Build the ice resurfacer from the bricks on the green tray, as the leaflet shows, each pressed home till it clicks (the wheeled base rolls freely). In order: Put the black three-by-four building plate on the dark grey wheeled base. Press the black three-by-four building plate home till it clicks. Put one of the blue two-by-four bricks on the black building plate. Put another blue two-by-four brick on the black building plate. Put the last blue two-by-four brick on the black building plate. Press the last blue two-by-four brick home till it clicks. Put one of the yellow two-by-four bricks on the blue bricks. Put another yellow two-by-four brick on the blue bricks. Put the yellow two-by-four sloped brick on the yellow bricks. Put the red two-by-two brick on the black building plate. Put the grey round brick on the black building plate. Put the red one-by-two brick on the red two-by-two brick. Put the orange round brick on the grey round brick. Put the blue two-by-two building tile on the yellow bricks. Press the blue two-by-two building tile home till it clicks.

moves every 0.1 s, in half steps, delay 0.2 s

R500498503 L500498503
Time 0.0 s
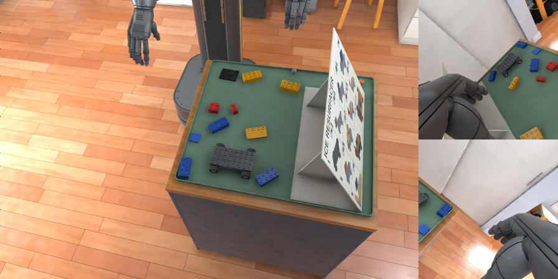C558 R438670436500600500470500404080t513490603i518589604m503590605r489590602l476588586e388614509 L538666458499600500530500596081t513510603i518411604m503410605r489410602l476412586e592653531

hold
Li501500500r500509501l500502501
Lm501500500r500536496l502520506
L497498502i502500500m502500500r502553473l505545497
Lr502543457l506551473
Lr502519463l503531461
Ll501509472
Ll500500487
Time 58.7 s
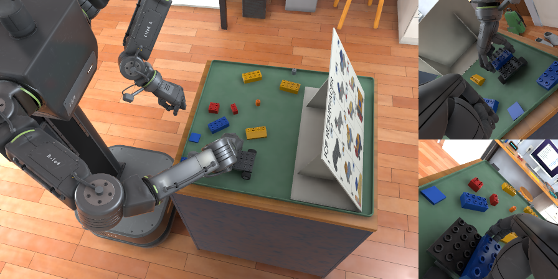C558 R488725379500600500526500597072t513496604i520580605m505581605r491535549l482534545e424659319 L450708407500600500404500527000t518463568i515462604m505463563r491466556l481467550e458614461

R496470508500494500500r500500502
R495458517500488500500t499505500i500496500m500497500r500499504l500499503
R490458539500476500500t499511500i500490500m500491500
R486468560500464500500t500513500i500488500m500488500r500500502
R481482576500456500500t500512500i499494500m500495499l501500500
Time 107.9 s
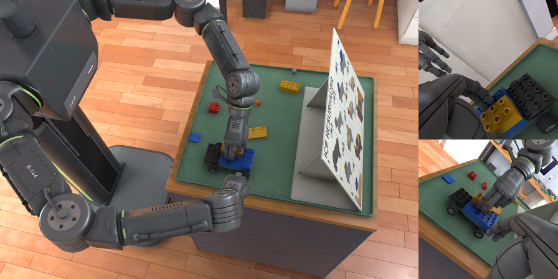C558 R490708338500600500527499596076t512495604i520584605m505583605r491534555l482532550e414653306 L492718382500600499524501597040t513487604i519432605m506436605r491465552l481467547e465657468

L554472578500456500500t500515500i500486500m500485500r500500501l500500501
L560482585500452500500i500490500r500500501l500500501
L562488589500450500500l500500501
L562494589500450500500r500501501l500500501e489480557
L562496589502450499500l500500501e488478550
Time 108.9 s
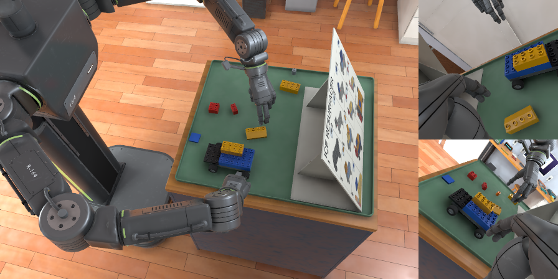C558 R490708338500600500527499596076t512495604i520584605m505583605r491534555l482532550e414653306 L515711411500600499464501593076t512505604i520416605m506417605r492466555l482467550e462647490

L561510587502450499500
L563512586502450499500e494496512
L563516586502450499500e498498504
L563518586502450499500e502502499
L560526585502450499500e505508493
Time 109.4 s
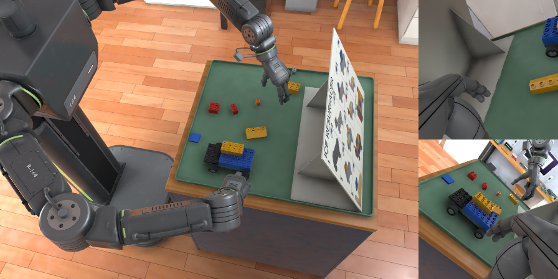C558 R490708338500600500527500596076t512495604i520584605m505583605r491534555l482532550e414653306 L528713429500600499435500576076t512505604i520416605m506417605r492466555l482467550e461646495

L557532582502452499500e507516487
L549542571500454500500e508522481
L539548556502460499500e509524475
L523548535502470499500e510524474
L511544517502482499500e507524477
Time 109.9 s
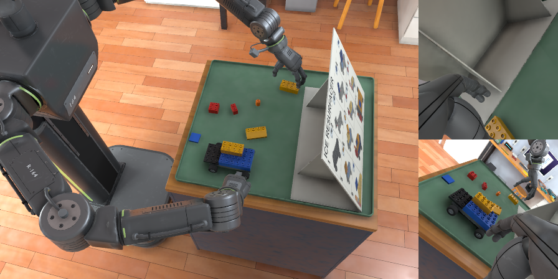C558 R490708338500600500527500596076t512495604i520584605m505583605r491534555l482532550e414653306 L540719444499600500413500550076t512505604i520416605m506417605r492466555l482467550e461649493

L502528506e505518483
hold
hold
hold
hold
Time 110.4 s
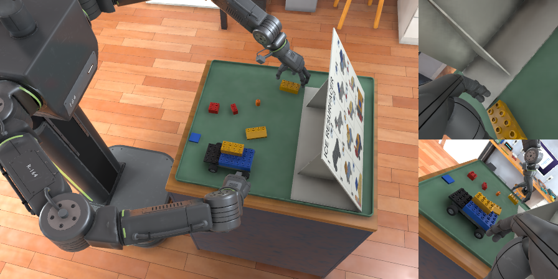C558 R490708338500600500527500596076t512495604i520584605m505583605r491534555l482532550e414653306 L543726448500600500409500541076t512505604i520416605m506417605r492466555l482467550e462651491

hold
hold
L496498498
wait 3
L497512500
L497524500t500496500i500502500m500503500
L497532500t500494500i500505500m500505500
L497532500t500494500m500505500
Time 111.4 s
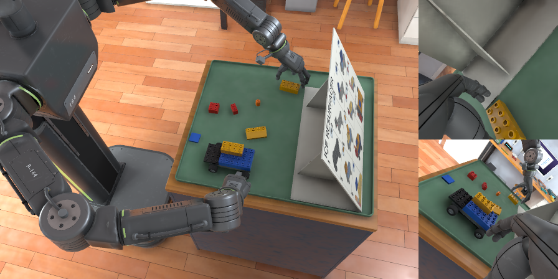C558 R490708338500600500527500596076t512495604i520584605m505583605r491534555l482532550e414653306 L543727448500600500409500541076t512505604i520416605m506417605r492466555l482467550e462652490

L497522500t500494500i500504500m500505500
L497514500t500494500i500504500m500505500
Lt500494500i500504500m500505500
Lt500499500i500504500m499500500
Lt500492500i500502500m500503500
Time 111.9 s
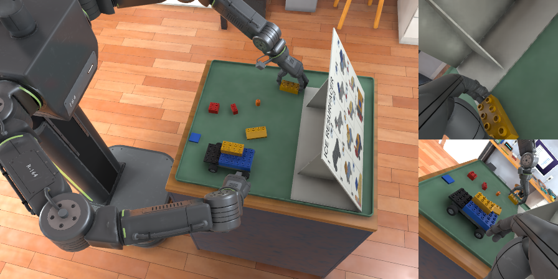C558 R490708338500600500527500596076t512495604i520584605m505583605r491534555l482532550e414653306 L543732447500600500409500541061t513497604i520423605m506424605r492466555l482467550e462656489

L496500501t501485500i500505501m500506500r500500498l501500498
Lt501479499i500508500m500510499
Lr500500497
L497496500t501480499i499509500m500510499l501500498
L497490500r500500498
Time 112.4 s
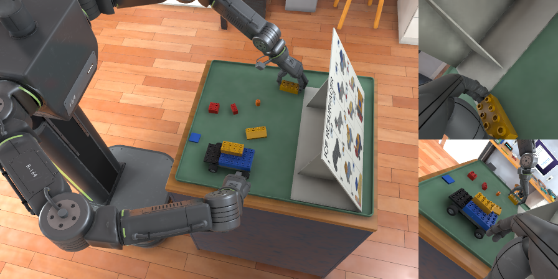C558 R490708338500600500527500596076t512495604i520584605m505583605r491534555l482532550e414653306 L543733447500600500409500541059t513495604i520424605m505424605r492467553l482467548e462656489

L497482500r500500498l500500498
L497474500
L496464501r500500498l500500498
L496460501
L497462500r500500498l500499498
L497468500
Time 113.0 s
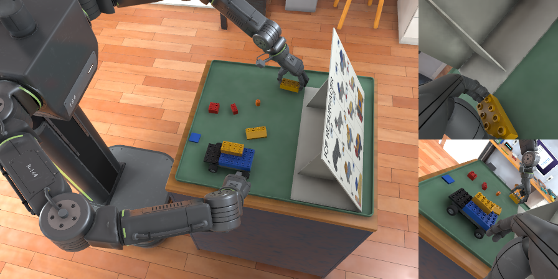C558 R490708338500600500527500596076t512495604i520584605m505583605r491534555l482532550e414653306 L543729447500600500409500541059t513495605i520424605m505424605r492467550l482467545e462653491

L497478500
Lr500499499l500499499
hold
hold
hold
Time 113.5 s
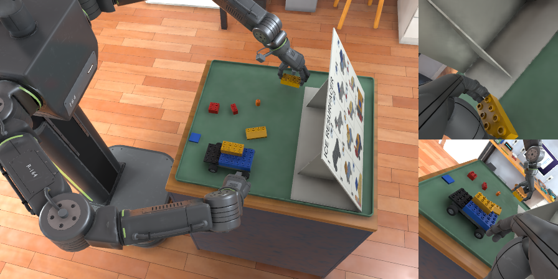C558 R490708338500600500527500596076t512495604i520584605m505583605r491534555l482532550e414653306 L543724447500600500409500541059t513495605i520424605m505424605r492466548l482465543e462650492

L484486482500498500500r500499499e503478495
L467472462500496500500e500468500
L450456433e498460501
L435448411500494500500
L424448397500494500500i500510500r499499500
L418452386500494500500
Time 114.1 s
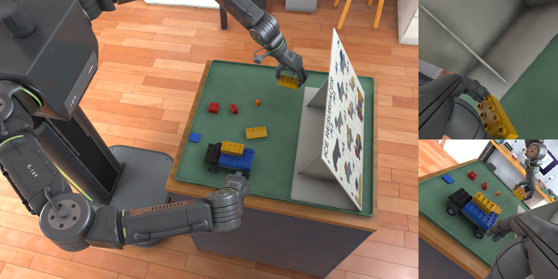C558 R490708338500600500527500596076t512495604i520584605m505583605r491534555l482532550e414653306 L538720441500600500408500539059t513495605i520424605m505424605r492465547l482465543e462644492

L416458383500494500500e509464460
L413462380500494500500e512468447
L412470379500494500500e513472436
L411474377500494500500e514480428
L411480377500494500500e512484419
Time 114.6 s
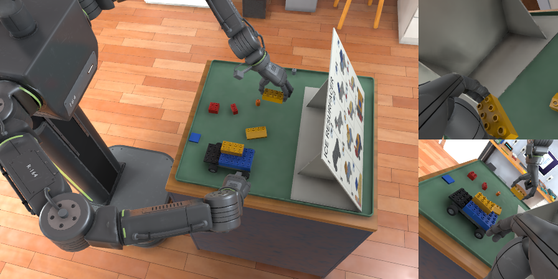C558 R490708338500600500527500596076t512495604i520584605m505583605r491534555l482532550e414653306 L522711418500600500406500535059t513495605i520424605m506424605r491464547l482465543e463637485

L411486377498494501500e512494412
L412492379498494501500e508498404
L412496379498494501500e505504397
L411504381500494500500e500510390
L416514388500494500500e494514390
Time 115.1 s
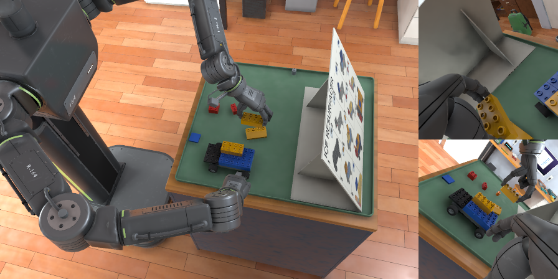C558 R490708338500600500527500596076t512495604i520584605m505583605r491534555l482532550e414653306 L504708393500600500405499531059t513495605i520424605m506424605r491464547l482465543e465635467

L432530411
L452544436
L472546464498498501500
L486542486
L495528497
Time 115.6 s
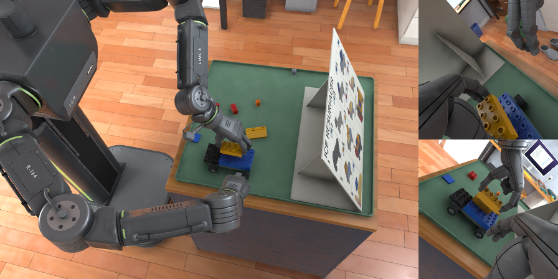C558 R490708338500600500527499596076t512495604i520584605m505583605r491534555l482532550e414653306 L490713374499600501404499528059t513495605i520424605m506424605r491464547l482465543e464639450

hold
hold
hold
hold
hold
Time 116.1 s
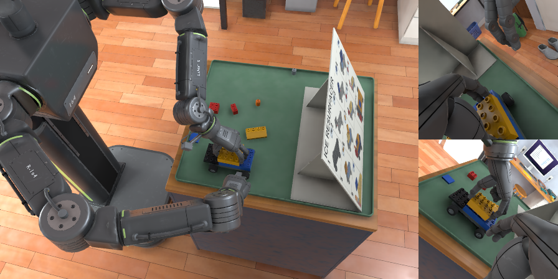C558 R490708338500600500527499596076t512495604i520584605m505583605r491534555l482532550e414653306 L489718373499600500404499527059t513495605i520424605m506424605r491464547l482465543e464642449

hold
L498498504
L499498506
hold
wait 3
L499500506
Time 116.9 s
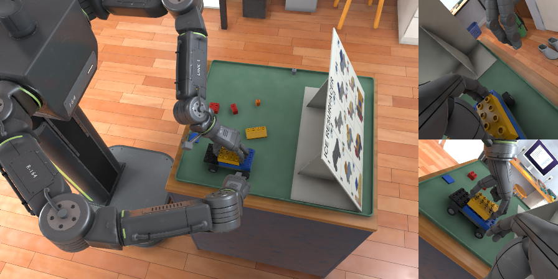C558 R490708338500600500527499596076t512495604i520584605m505583605r491534555l482532550e414653306 L489718373499600500404499527059t513495605i520424605m506424605r491464547l482465543e464642450

L501502507
L501504507
L499504506
L498504504
L498504504
L498504504
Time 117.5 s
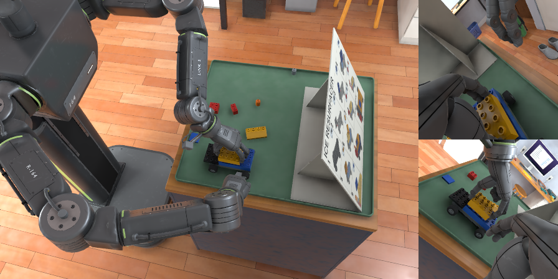C558 R490708338500600500527499596076t512495604i520584605m505583605r491534555l482532550e414653306 L490718374499600500404499527059t513495605i520424605m506424605r491464547l482465543e464642450

L498504504
hold
hold
hold
hold
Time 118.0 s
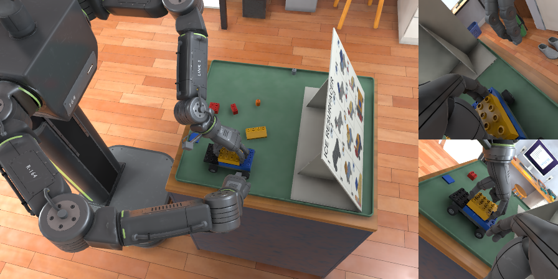C558 R490708338500600500527499596076t512495604i520584605m505583605r491534555l482532550e414653306 L489719374499600500404499527059t513495605i520424605m506424605r491464547l482465543e464643450

L498502501t501476497i498512500m500512498
L498506501t502464492i498518499m499519497l500500501
L498510501t503460490i498521499m499520496
L498512504t503460489i498522498m499521496
L498516504
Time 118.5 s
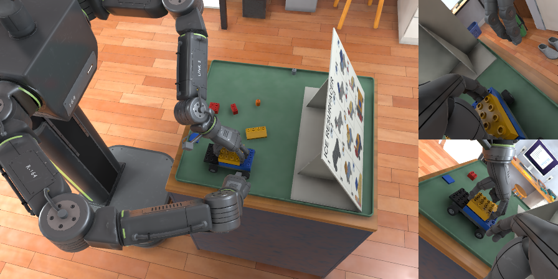C558 R490708338500600500527499596076t512495604i520584605m505583605r491534555l482532550e414653307 L490719374499600500404499527058t513494605i520424605m506424605r491464547l481465543e464643450

L498520504m500522496l500500499e502528499
L500524503e502532503
L500526503t503459489i499521498m499521496e501532502
L500528503e500528503
L498524504e500520500
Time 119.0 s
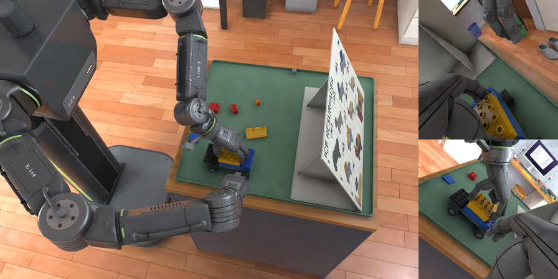C558 R490708338501600500527499596076t512495604i520584605m505583605r491534555l482532550e414653307 L490720374499600500404500528057t513494604i519424605m506425605r491464547l481465542e464646450

L498524504
hold
hold
L498514504500500500500t501478498i500510500m500511499
L498506504t501500500i500500501m500501500
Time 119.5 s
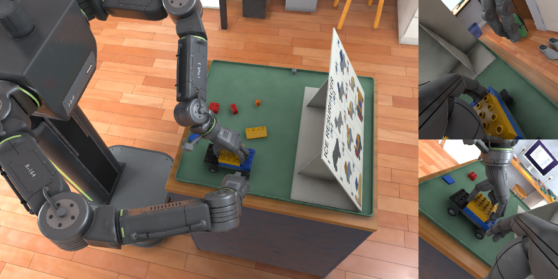C558 R490708338501600500527499596076t512495604i520584605m505583605r491534555l482532550e414654307 L490720374500600499404500527057t513494604i519424605m505425605r491464547l481465542e464647451

L500504503t500501500i500499500m500499500
L498502501t500501500i500499500m500499500
L497500502t500501500i500498500m500498501
Lt500502500i500498500m500497501
L497498502t500509499i500492500m500491501r500500501l501501503
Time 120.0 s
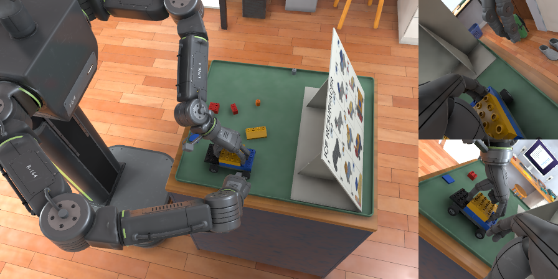C558 R490708338500600500527499596076t512495604i520584605m505583605r491534555l482532550e414653307 L490721374500600499404501527063t513497604i520422605m505423604r491464547l481465542e464647451

L497496502t500507500i500494500m500490501r500502505
L498494501t500503500i500498500m500491500r500501504l501501505
L498488501m500495500l500501503
L498468504500506500500t500498501i500503501m499500500r500500502
L497448510500512500500t500495500i500504500m500503500r500501504l500501503
